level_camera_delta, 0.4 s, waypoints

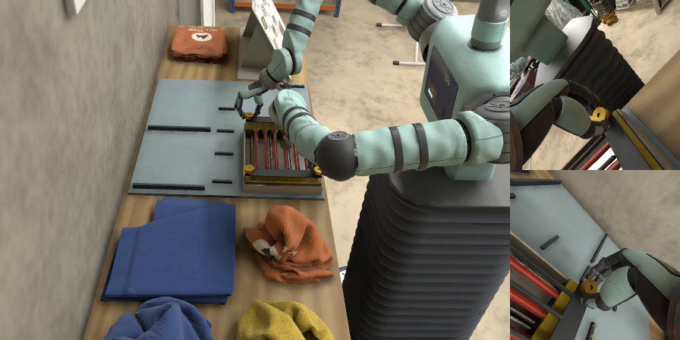R 20 843 1220, -1 100 0, -100 -1 5, 20, tips 10 20 105, 20 53 105, 5 53 105. L 206 844 983, 1 100 0, -100 1 5, 20, tips 14 -23 104, 21 -56 106, 5 -55 105. Base. Camera 927, 3 66 75, 100 -5 0

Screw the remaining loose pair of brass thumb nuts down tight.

R502500499501418499506t501498500i500504500m500503500 L500500500499417500506t500503500i500497500m500496500
